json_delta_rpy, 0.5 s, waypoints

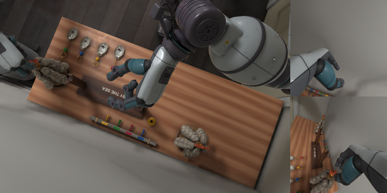R 701 -439 311, 1 0 -100, 64 77 0, 24, tips 21 36 153, 33 80 155, 9 80 154. L 695 -87 550, 33 -74 -59, -92 -40 -1, 20, tips 22 -30 154, 23 -87 155, 9 -54 93. Base. Camera 730 10 1166, -7 -3 -100, -36 93 0

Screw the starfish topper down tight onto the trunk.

{"right": {"position": {"x": -0.4, "y": 0.6, "z": -29.7}, "rotation": {"roll": 0.3, "pitch": 0.7, "yaw": -1.1}, "grip": 0.10, "thumb": {"thumb_x": 0.0, "thumb_y": 6.0, "thumb_z": 0.0}, "index": {"index_x": 0.0, "index_y": -5.0, "index_z": 0.0}, "middle": {"middle_x": 0.0, "middle_y": -5.0, "middle_z": 0.0}}, "left": {"position": {"x": 0.2, "y": -0.2, "z": -0.6}, "thumb": {"thumb_x": 0.1, "thumb_y": -0.1, "thumb_z": 0.0}, "index": {"index_x": -0.1, "index_y": 0.8, "index_z": -0.1}, "middle": {"middle_x": 0.0, "middle_y": -0.1, "middle_z": 0.2}}, "base": {"forward": 0.0, "left": 0.1, "turn_left": 0.0}}
